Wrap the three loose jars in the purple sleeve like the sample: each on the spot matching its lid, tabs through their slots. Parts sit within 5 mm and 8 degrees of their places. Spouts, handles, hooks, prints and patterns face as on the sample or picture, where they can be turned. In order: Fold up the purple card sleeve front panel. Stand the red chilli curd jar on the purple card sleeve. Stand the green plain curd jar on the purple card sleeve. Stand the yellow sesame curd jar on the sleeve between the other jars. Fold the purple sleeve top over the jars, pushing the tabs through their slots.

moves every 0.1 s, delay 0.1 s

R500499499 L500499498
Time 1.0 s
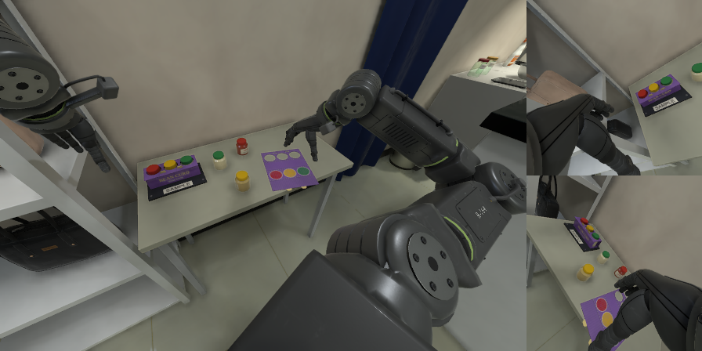C544 R526578354500600500430500571081t513490603i518589604m503590605r489590602l476588586e601566304 L419556320500600500570500429081t513510603i518411604m503410605r489410602l476412586e412505230 E456544

R500498499 L500498498
R500494498e500494500 L500494498e500495501
R500488498e500488500 L500488499e500489501
R500481498e500481500 L500481499e500482501
R500475498e500476501 L500475498e500477501
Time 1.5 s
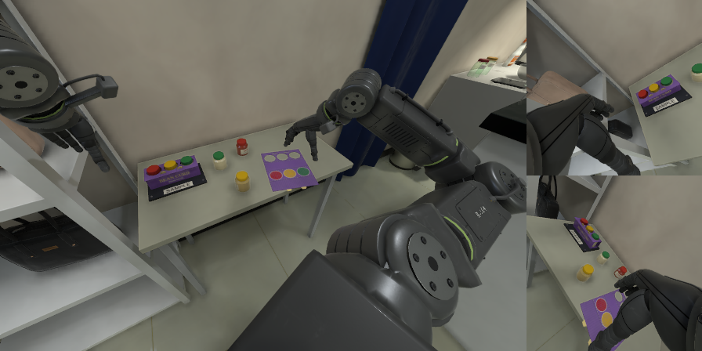C544 R526578354500600500430500571081t513490603i518589604m503590605r489590602l476588586e601566304 L419555320500600500570500429081t513510603i518411604m503410605r489410602l476412586e412505230 E456544

R500469499e499473502 L500469498e501473501
R500466499e499471503 L500467498e501471500
R500466499e499470502 L500467499e501471501
R500468498e499471501 L500469499e501472501
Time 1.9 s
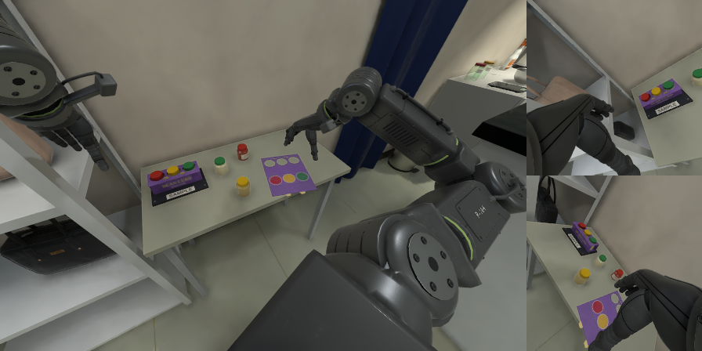C544 R526577354500600500430500571081t513490603i518589604m503590605r489590602l476588586e600566305 L419554320500600500570500429081t513510603i518411604m503410605r489410602l476412586e412504230 E456544

R500470498e500471501 L500470499e500473501
R500473498e500473500 L500473498e500473501
R500472498e500473500 L500473498e500473501
R500472499e500472500 L500472498e500473501
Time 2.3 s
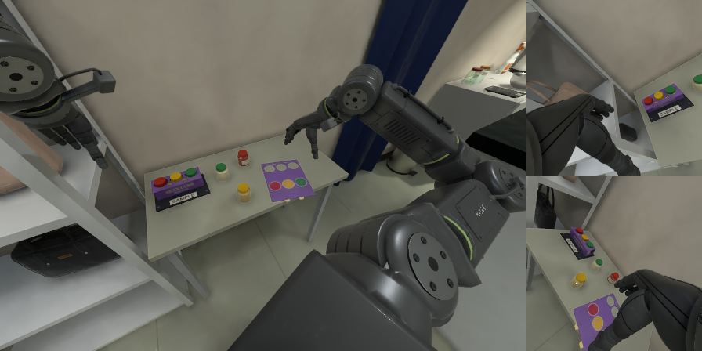C544 R526576354500600500430500571081t513490603i518589604m503590605r489590602l476588586e600566305 L419554320500600500570500429081t513510603i518411604m503410605r489410602l476412586e412504230 E456544

R500472499e500472500 L500472498e500473501
R500472499e500472500 L500472498e500473501
R500472498e500472500 L500472498e500473501
R500471498e500472500 L500471498e501472501
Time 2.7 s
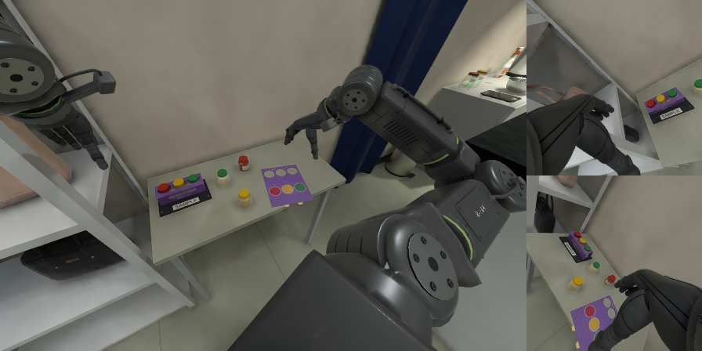C544 R526576354500600500430500571081t513490603i518589604m503590605r489590602l476588586e600566305 L419554320500600500570500429081t513510603i518411604m503410605r489410602l476412586e412504230 E456544

R500471498e500473500 L500472498e501472501
R500471498e500472501 L500471498e501472501
R500473498e500473500 L500473498e500473501
R500472498e500473500 L500472498e500473501
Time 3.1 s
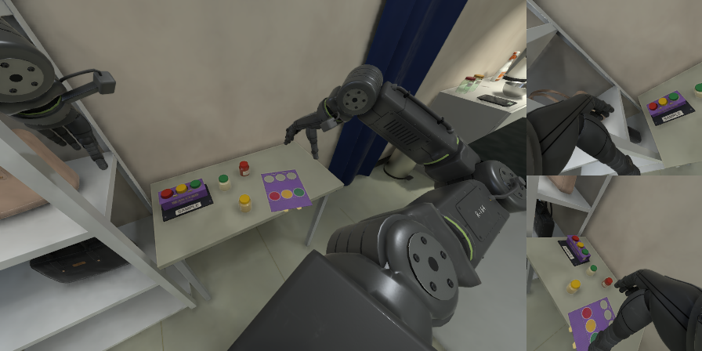C544 R526576354500600500430500571081t513490603i518589604m503590605r489590602l476588586e600566305 L419554320500600500570500429081t513510603i518411604m503410605r489410602l476412586e412504230 E456544

R500472498e500473500 L500472498e500473501
R500472499e500472500 L500472498e500473501
R500475499e500473499 L500475498e500474502
R500480499e501475498 L500480499e499476502
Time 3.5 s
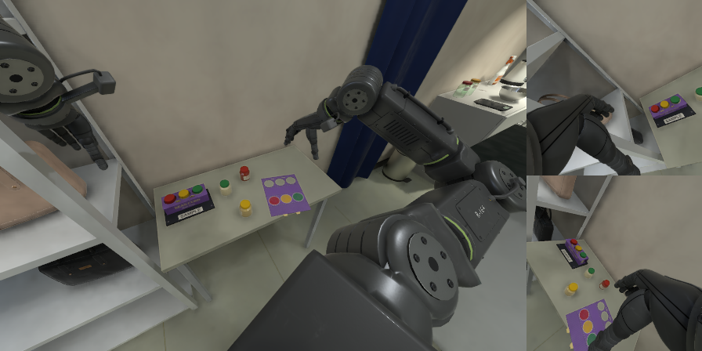C544 R526576354500600500430500571081t513490603i518589604m503590605r489590602l476588586e600566305 L419554320500600500570500429081t513510603i518411604m503410605r489410602l476412586e412504230 E456544

R500486498e501483498 L500487499e500484502
hold
hold
hold
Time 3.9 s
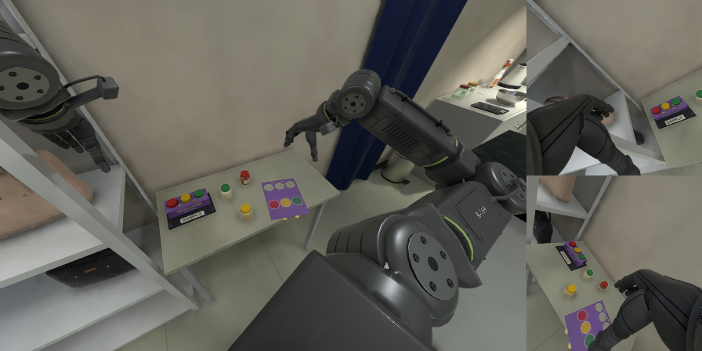C544 R526578354500600500430500571081t513490603i518589604m503590605r489590602l476588586e601566304 L419556320500600500570500429081t513510603i518411604m503410605r489410602l476412586e412505230 E456544

hold
B501499498
B504494490
B509487478
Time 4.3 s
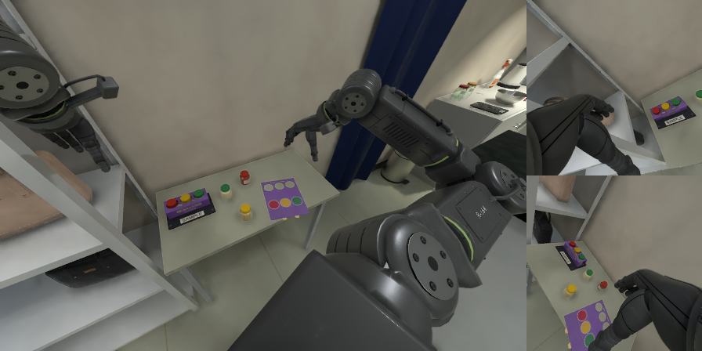C544 R526578354500600500430500571081t513490603i518589604m503590605r489590602l476588586e600566305 L419555320500600500570500429081t513510603i518411604m503410605r489410602l476412586e412505230 E456544

B514479466
B518472455
B521466445
B524461436
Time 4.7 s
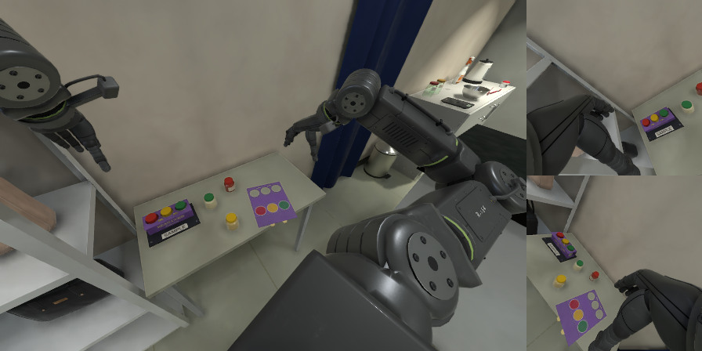C544 R526577355500600500430500571081t513490603i518589604m503590605r489590602l476588586e599566305 L419556320500600500570500429081t513510603i518411604m503410605r489410602l476412586e412505227 E456544

B527457430
B528453425
B529451421
B529451420
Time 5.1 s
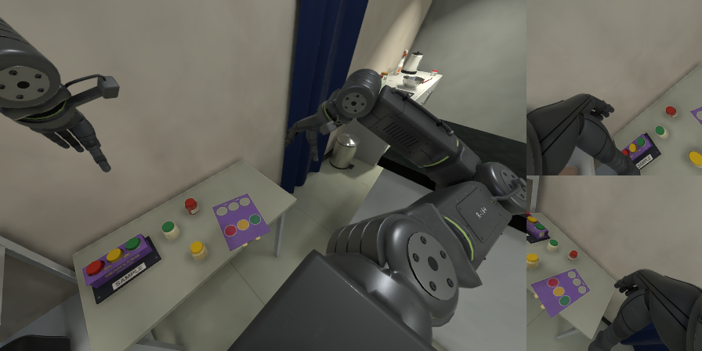C544 R526578354500600500430500571081t513490603i518589604m503590605r489590602l476588586e598566304 L419555320500600500570500429081t513510603i518411604m503410605r489410602l476412586e412505225 E456544

B529452421
B528453424
B527456429
B525460436
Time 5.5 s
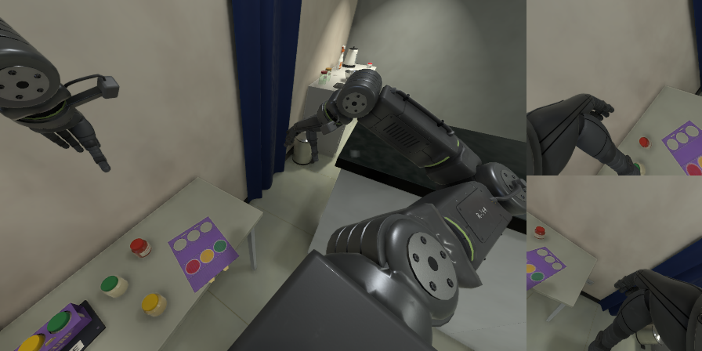C544 R526578354500600499430500571081t513490603i518589604m503590605r489590602l476588586e598566303 L419555319500600500570500429081t513510603i518411604m503410605r489410602l476412586e412504224 E456544

B521466445
B518472454
B514479465
B509486477
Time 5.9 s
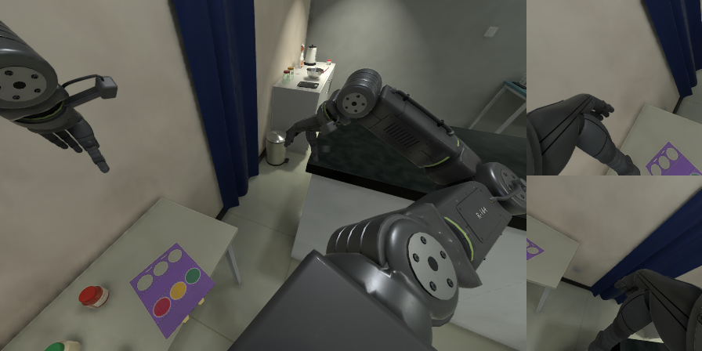C544 R525578353500600499430500571081t513490603i518589604m503590605r489590602l476588586e599566303 L419555319500600500570500429081t513510603i518411604m503410605r489410602l476412586e411504225 E456544

B504494489
hold
hold
hold
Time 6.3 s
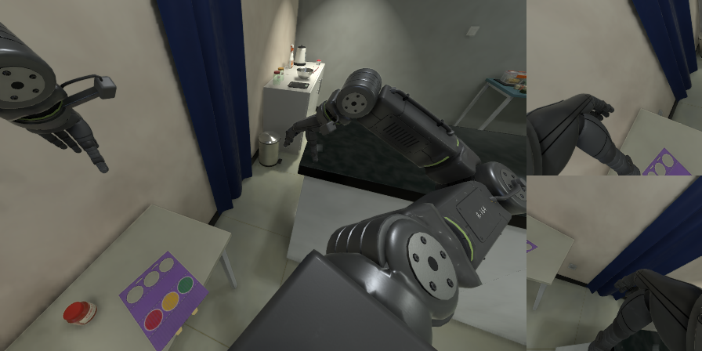C544 R525577353500600500430500571081t513490603i518589604m503590605r489590602l476588586e600566304 L419555319500600500570500429081t513510603i518411604m503410605r489410602l476412586e411504229 E456544

hold
hold
hold
hold
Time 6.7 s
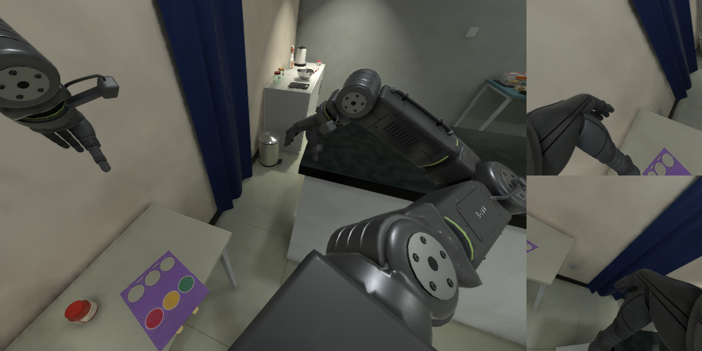C544 R526578354500600499430500571081t513490603i518589604m503590605r489590602l476588586e601566304 L419555320500600500570500429081t513510603i518411604m503410605r489410602l476412586e412505230 E456544

hold
hold
hold
hold
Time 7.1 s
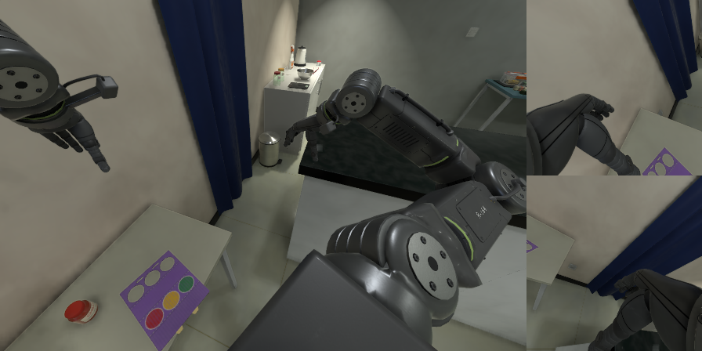C544 R526578354500600500430500571081t513490603i518589604m503590605r489590602l476588586e601566305 L419555320500600500570500429081t513510603i518411604m503410605r489410602l476412586e412505230 E456544

hold
E511503
E535508
E567515
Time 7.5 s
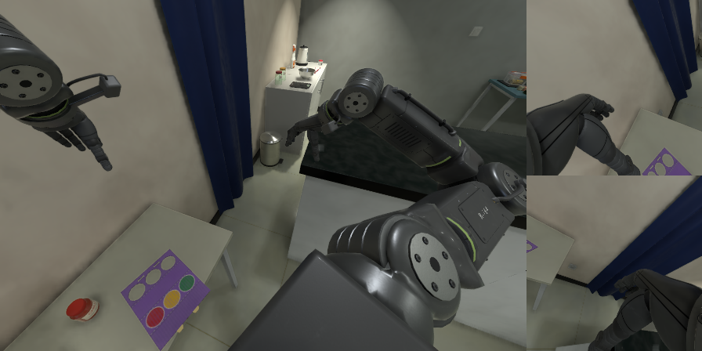C545 R528578354500600500431500573081t513490603i518589604m503590605r489590602l476588586e602566302 L421555321500600500569500427081t513510603i518411604m503410605r489410602l476412586e412504232 E457544

E599522
E626529
E645533
E655535
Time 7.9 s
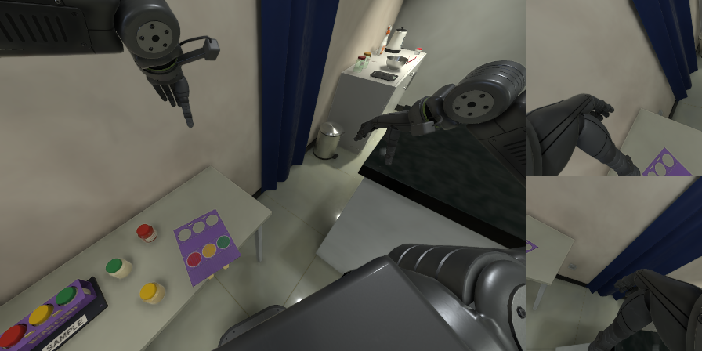C550 R576576332500600500467500594081t513490603i518589604m503590605r489590602l476588586e623564255 L465553346500600500534500406081t513510603i518411604m503410605r489410602l476412586e421503268 E481550

E653534
E640531
E616526
E585519
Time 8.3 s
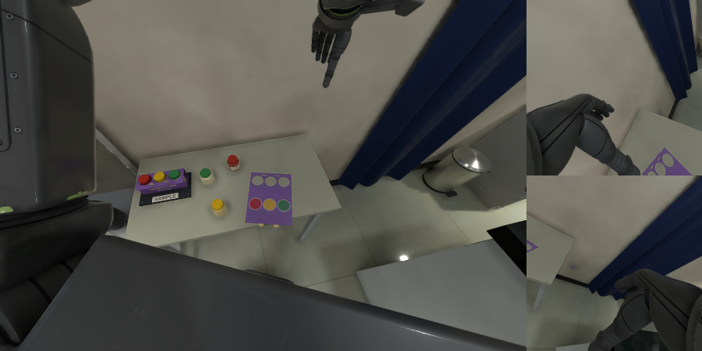C558 R622573268500600500529500596081t513490603i518589604m503590605r489590602l476588586e614562179 L541551346500600500471500404081t513510603i518411604m503410605r489410602l476412586e458500309 E517558

hold
hold
hold
hold
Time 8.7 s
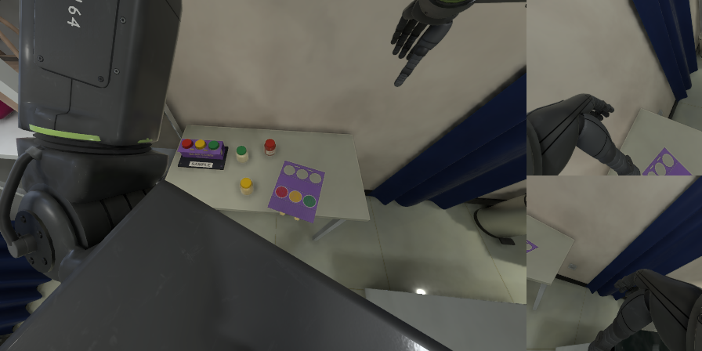C561 R627572241500600500550500587081t513490603i518589604m503590605r489590602l476588586e599561155 L565550335500600500450500413081t513510603i518411604m503410605r489410602l476412586e477499317 E530561

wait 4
Lr500502500
Li501500500m501500500r500521501l501508504
Li502500500r501546487l503534504
Lm502500500r502551465l506553487
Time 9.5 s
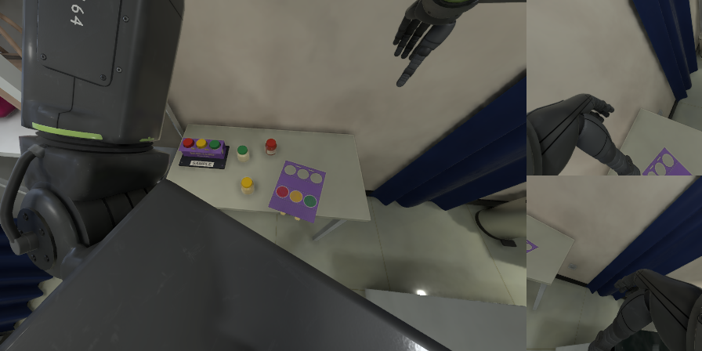C561 R627572240500600500550500586081t513490603i518589604m503590605r489590602l476588586e599561155 L565550334500600500450500413081t513510603i518411604m504410605r489422603l477416588e477499317 E530561

Lr502535454l505545465
Lr501513466l503523463
Lr501502488l500503477
Lr500500498l500499491
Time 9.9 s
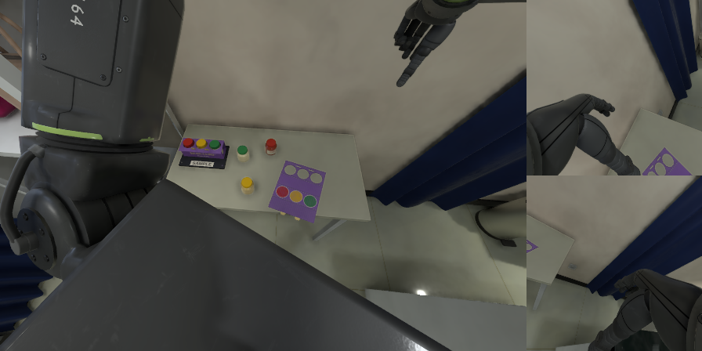C561 R627572240500600500550500586081t513490603i518589604m503590605r489590602l476588586e599561155 L565550334500600500450500413081t513510603i520411604m505410605r491466558l482468557e477499317 E530561

Lr500500498
R499502499 Ll501500497
R501508498
R504518496499500500500e495507497 Ll500500499
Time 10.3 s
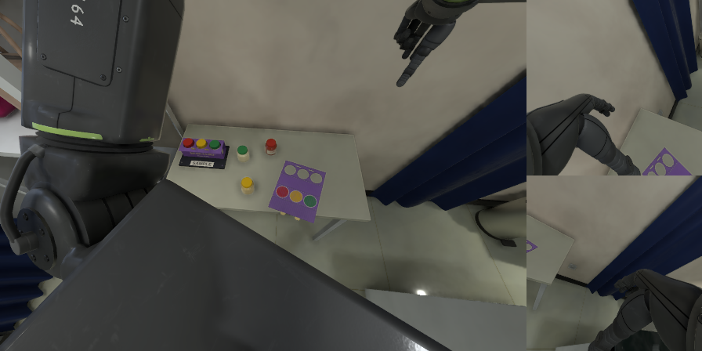C561 R627572240500600500550500586081t513490603i518589604m503590605r489590602l476588586e599561155 L565550334500600500450500413081t513511603i520411604m505410605r492467556l482467551e477499317 E530561

R506530495498500500500e493512497
R508542493497500500500e490516495
R507555492496499501500e487521494
R503567491496497501500e483527494
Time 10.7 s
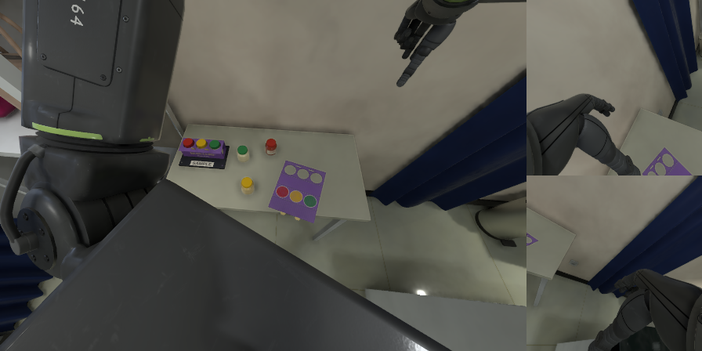C561 R630583239499600498550503586081t513490603i518589604m503590605r489590602l476588586e597564154 L566550334500600500450500413081t513511603i520411604m505410605r492467556l482467550e477499317 E530561

R496578491496495501500e479532495
R486587493496493502500e475536495
R474594497496490502500e473539498
R460598502498487503500e470542501
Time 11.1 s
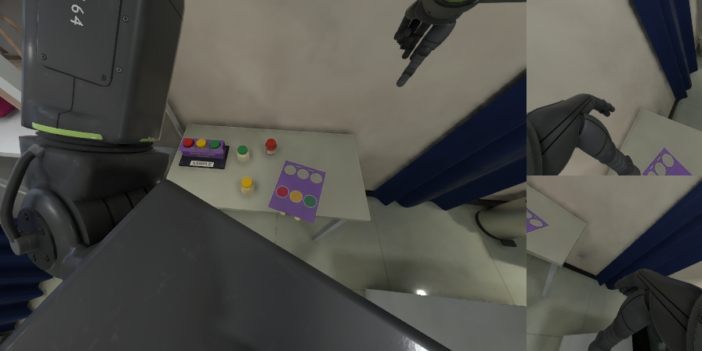C561 R629609236497600493545508589081t513490603i518589604m503590605r489590602l476588586e590574152 L565550334500600500450500413081t513511603i520411604m505410605r492467556l482467550e477499317 E530561

R445598509499484503500e468544504
R430594518502481503500e466545507
R416585526504478502500e465544511
R404574534507475502500e464542514
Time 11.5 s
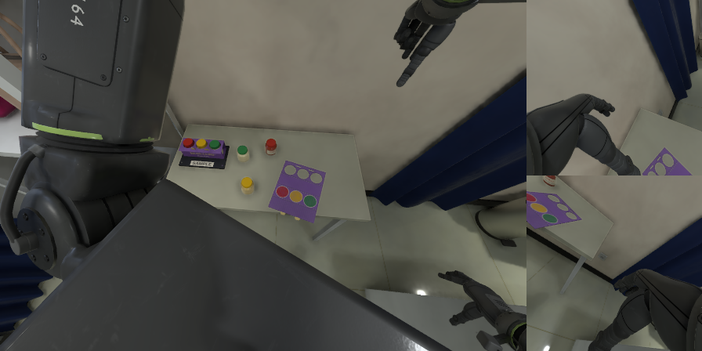C561 R611641239496599491528510595081t513490603i518589604m503590605r489590602l476588586e580587152 L565550334500600500450500413081t513511603i520411604m505410605r492467556l482467550e477499317 E530561

R396560539510474502500e465539516
R391546543512474502500
R392531543514474502500
R396517542515476501500
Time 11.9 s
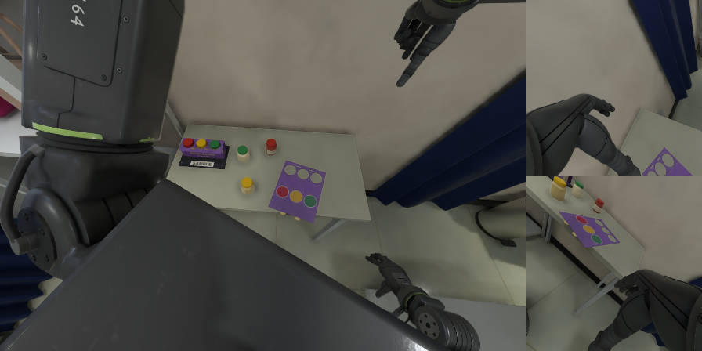C561 R579661252496600500500500600081t513490603i518589604m503590605r489590602l476588586e568601157 L566550334500600500450500413081t513511603i520411604m505410605r492467556l482467550e477499317 E530561

R404506538516478501500
R416498533516481501500
R431493526514485501500
R448492519511489501500e491509511
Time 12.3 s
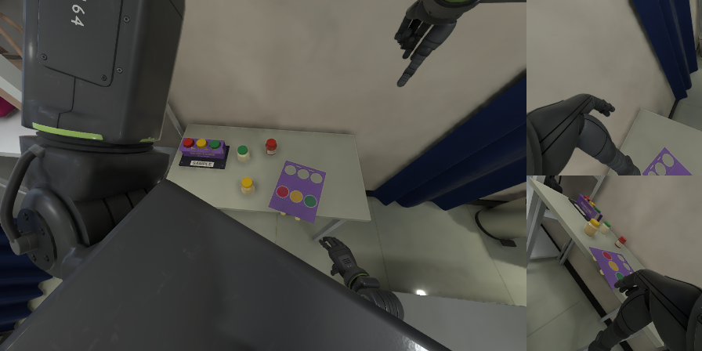C561 R549663265494599515476484596081t513490603i518589604m503590605r489590602l476588586e559609163 L566550334500600500450500413081t513511603i520411604m505410605r492467556l482467550e478499317 E530561

R465494512507492501500
hold
R492498501
hold
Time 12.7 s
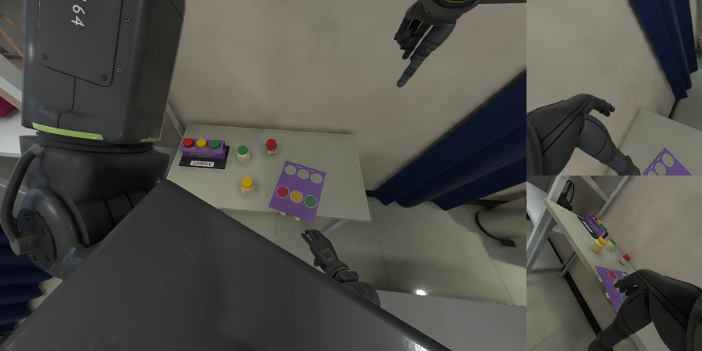C561 R538662269492597522468476592081t513490603i518589604m503590605r489590602l476588586e556612166 L566550334500600500450500413081t513511603i520411604m505410605r492467556l482467550e478499317 E530561

hold
hold
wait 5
R499512500 L494514502500506500500t500495501i500508501m500505500
R500526501 L490530505500512500500t500490501i500513501m500511500
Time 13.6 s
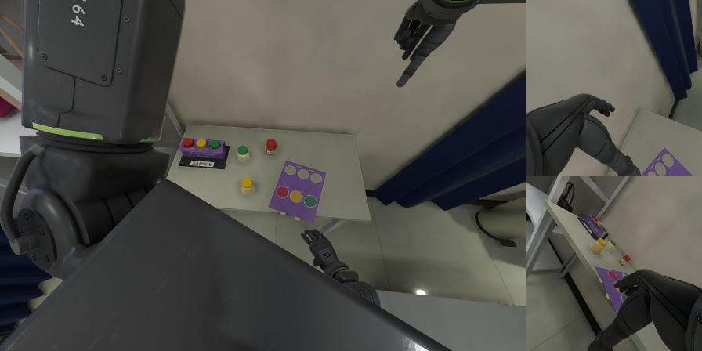C561 R537661269491597523468476592081t513490603i518589604m503590605r489590602l476588586e557612166 L566550334500600500450500413081t513511603i520411604m505410605r492467556l482467550e478499317 E530561

R500541503 L484549509500518500500t500489501i500514501m500512500
R501551505 L481561511500522500500t500487500i500512500m500512500e476528528
R501555505500501499500 L479568512500525500500t500489500i500504500m500511500e475533529
R502554504 L479570512500526500500t500495500i500504500m500505500e475536528
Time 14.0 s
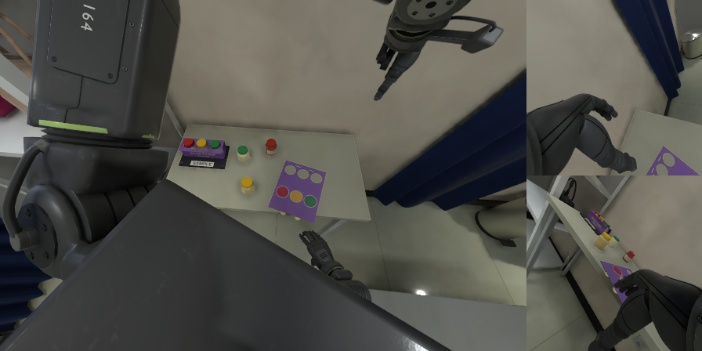C561 R538672270491597523468476591081t513490603i518589604m503590605r489590602l476588586e558614170 L562563337500600500436500423062t513499605i520426606m505423605r492467556l482467550e472505324 E530561

R501548503 L479570511500527499500t500495500i500502500m500505500e476539526
R501542503 L479570511500527499500t500492500i500504500r500499499l500500499e478542524
R501535503 L479571511500527500500t500498500i500501500m500502500l501500500e481543521
R501528502 L479571512500526500500t500493500i500504500m500504500r500500499
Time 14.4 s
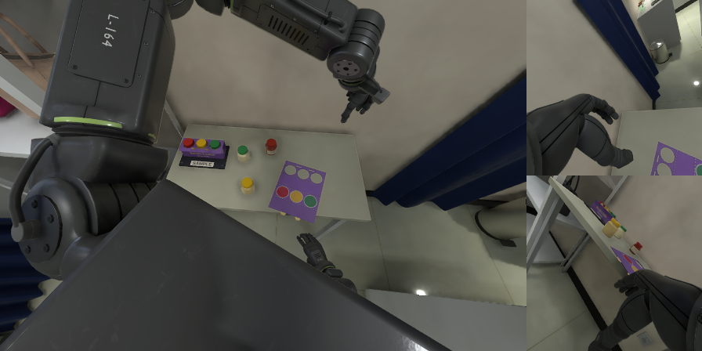C561 R538689272492597523468476592081t513490603i518589604m503590605r489590602l476588586e561618176 L556586341500600500416500445048t513491605i520430606m505430605r492466556l482467550e465517332 E530561

R501518501 L479571512500526500500t500502500i501500500m500501500e484551517
L479570512500526500500m500499500e486552514
R500503499 L479570512500526500500i500498500m500498500
R500500499501500500500 L479570512500527499500
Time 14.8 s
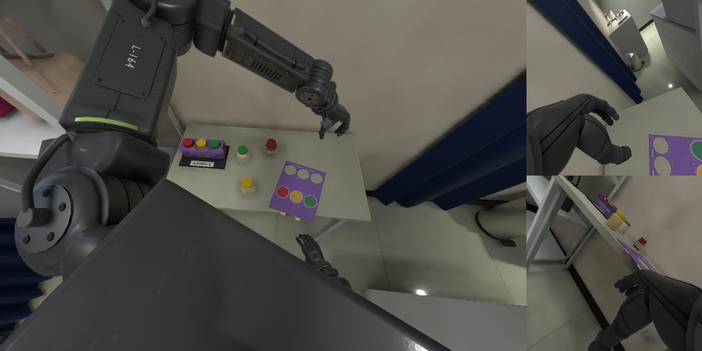C561 R539696272492597523468476592081t513490603i518589604m503590605r489590602l476588586e563619181 L549609345500600500404500473044t513488605i520432606m505432605r492466555l483467550e459533338 E530561

L479570512500527499500
L480571513501526499500
L480571513501525499500
L482572511501524499500
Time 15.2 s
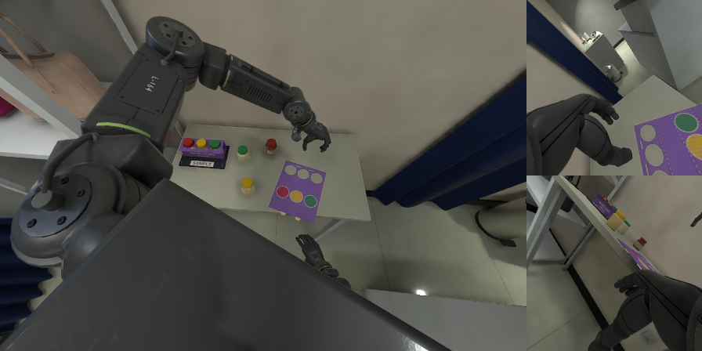C561 R539696272492597523468475592081t513490603i518589604m503590605r489590602l476588586e564619181 L543632349500600499400500502047t513490605i520431606m505431605r492466555l483467550e456552340 E530561

L484570508501519499500e506565485
L488568504501514499500e514557483
L493562501501509500500e519547482
L497555500e521541481
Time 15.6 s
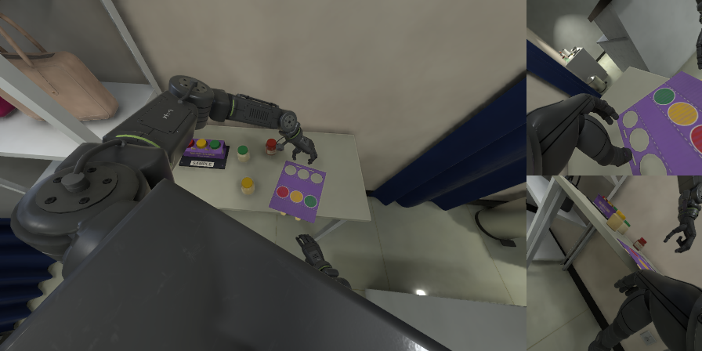C561 R539697272492597523468475592081t513490603i518589604m503590605r489590602l476588586e564619181 L538656352500600499403500525047t513490605i520431606m505431605r492466555l483467550e457575336 E530561

L499545499e520533482
L499536499e518526484
L499522499
hold
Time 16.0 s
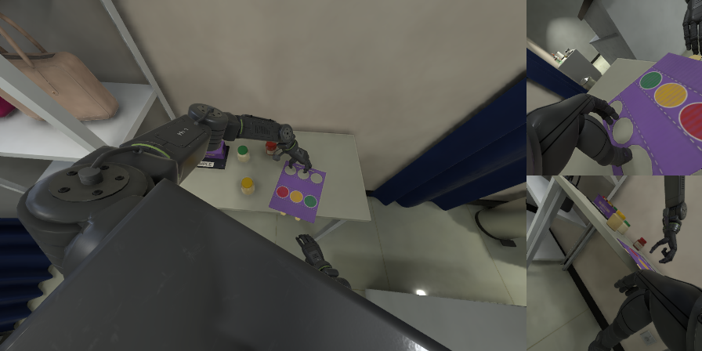C561 R539697272492597523468475592081t513490603i518589604m503590605r489590602l476588586e564619181 L537672353500600500404500529047t513490605i520431606m505431605r492466555l483467550e463587330 E530561

L500503499
hold
hold
hold
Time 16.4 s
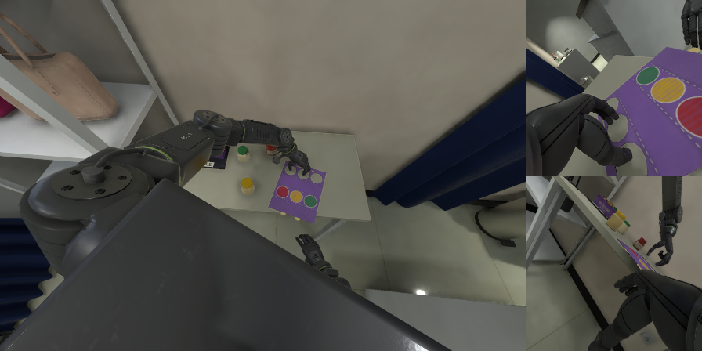C561 R539697272492597523468475592081t513490603i518589604m503590605r489590602l476588586e564619181 L537675353500600500404500529047t513490605i520431606m505431605r492466555l483467550e465589329 E530561

hold
hold
L500498499
hold
L500498499
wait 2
Rt504502501i500502499
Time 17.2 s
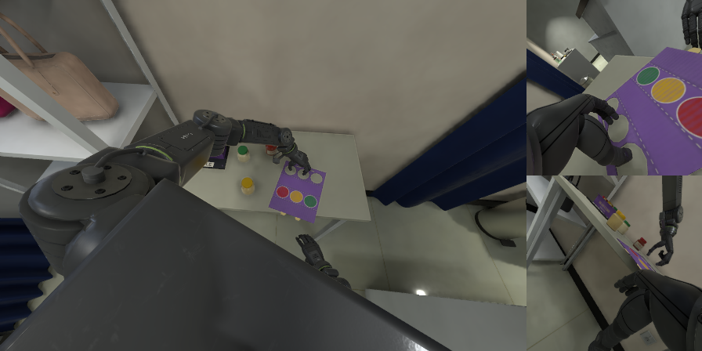C561 R539697272492597523468475592081t513490603i518589604m503590605r489590602l476588586e564619181 L537675353500600500404500529047t513490605i520431606m505431605r492466555l483467550e465589329 E530561

Rt528520501i501511495m500507499r500503499
Rt548546491i503519490m500517496r499510496l498503498
Rt546568474i504528480m500532486r497520490l495506496
Rt516576461m500531483r497523486l492511491
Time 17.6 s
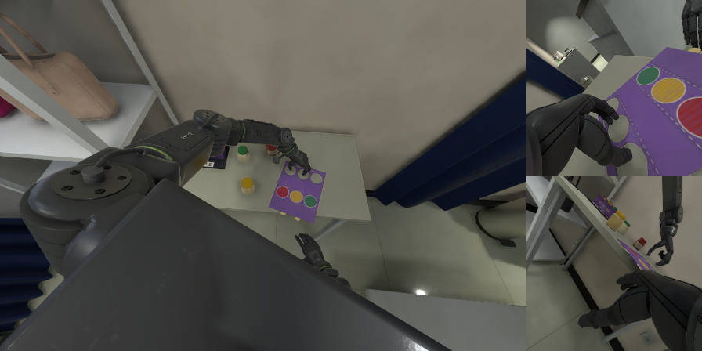C561 R539697272492597523468475592073t550516602i519602598m503601603r489596600l476589585e564619181 L537675353500600500404500529047t513490605i520431606m505431605r492466555l483467550e465589329 E530561

Rt490559466i502514487m500517489l492513488
Rt481534480i501506494m500508493r498513489l495508491
Ri501504496m500504496r499508492
Rt492504498i501503497r499505495l499502497
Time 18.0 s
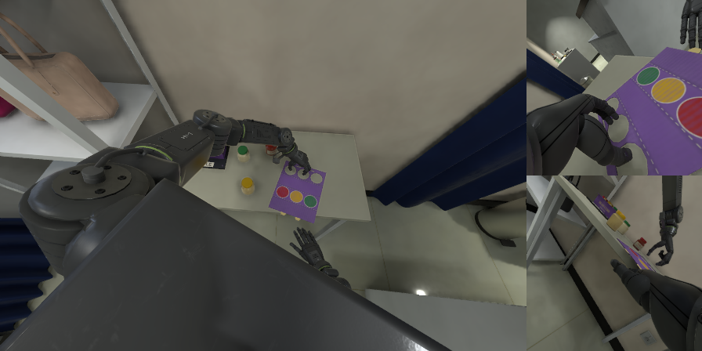C561 R539697272492597523468475592025t552584564i522618585m503626589r486618585l468600575e564619181 L537675353500600500404500529047t513490605i520431606m505431605r492466555l483467550e465589329 E530561

Rt496502499i501502497 L500503500
Ri500502497 L500510501
L500515500
Ri500503496 L499516498
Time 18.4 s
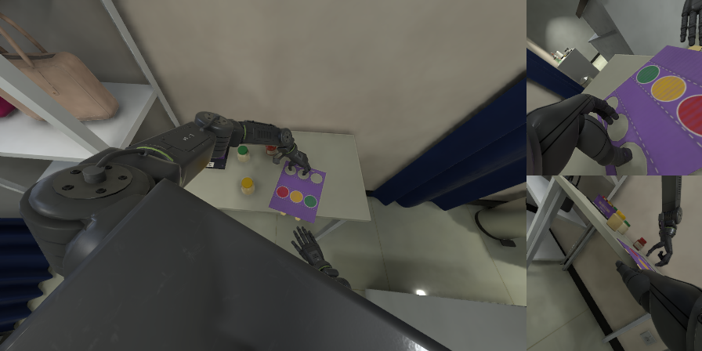C561 R539697272492597523468475592024t547587562i522619584m503629586r485622582l467600576e564619181 L537677353500600500404500529047t513490605i520431606m505431605r492466555l483467550e466590328 E530561

L498512494
L495507489
L495503488500500499500
Ri500502498 L496500490
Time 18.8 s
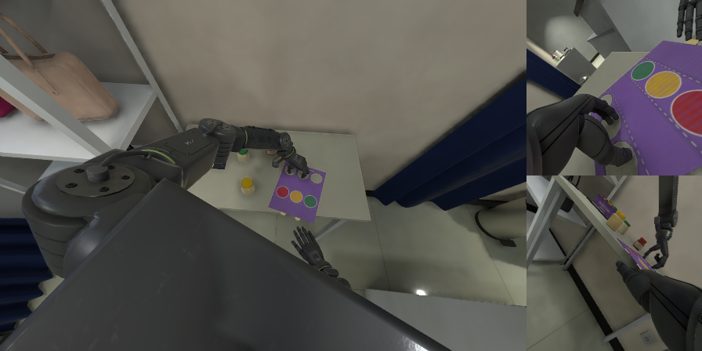C561 R539697272492597523468475592024t546587562i522620583m503629586r485622582l467600575e564619181 L536681351500600500404500529047t513490605i520431606m505431605r492466555l483467550e467593326 E530561

hold
Rl499503496 L499499497
Ri500502497
hold
R499500501 L499498501
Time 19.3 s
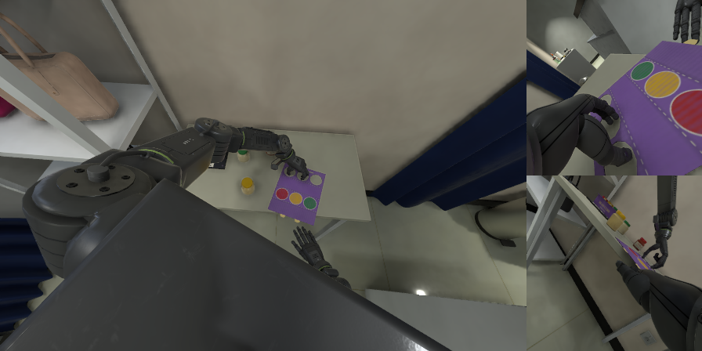C561 R539697272492597523468475592025t546587562i522621581m503629586r485622582l467601574e564619181 L536681350501600500404500529047t513490605i520431606m505431605r492466555l483467550e465593326 E530561

R496500508 L496492511
R494501515i501501498 L493487522500499501500
R494501518500499500500 L490491528
R495500516 L489499528
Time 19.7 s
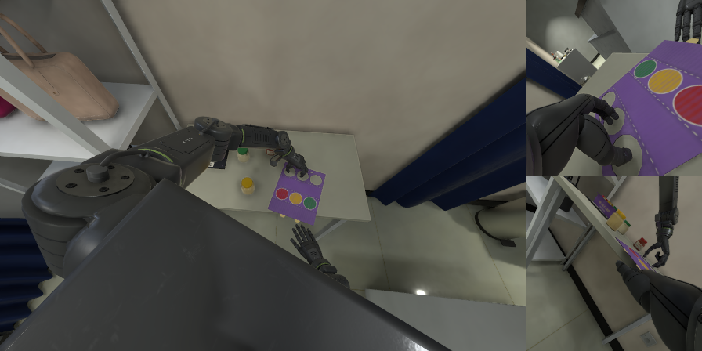C561 R538697275492597523468475592024t546587562i522620582m503629586r485622582l467602574e563620183 L534679354500600500404500528047t513490605i520431606m505431605r492466555l483467550e465592327 E530561

R495500513i500501498 L491507519500500500500
R496498511 L495510509
R497487508i500502497 L498508501
R497474506
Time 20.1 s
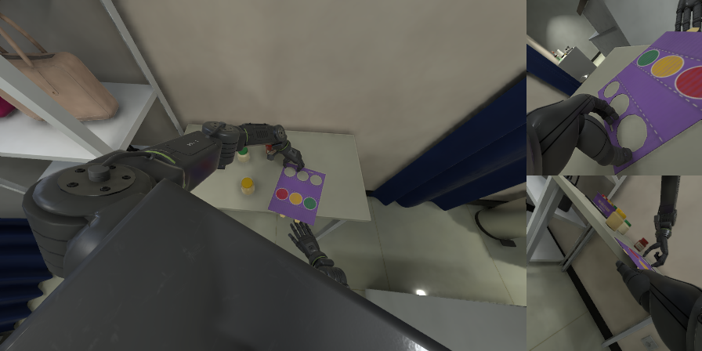C561 R536697280492597523467476591024t546587562i522619583m503629586r485622582l467602573e561622186 L532681360500600499404500528047t513490605i520431606m505431605r492466555l483467550e470594324 E530561

R494458508
R492447513l501500500 L499502499
R490441520l501500500
R490441528l500500499
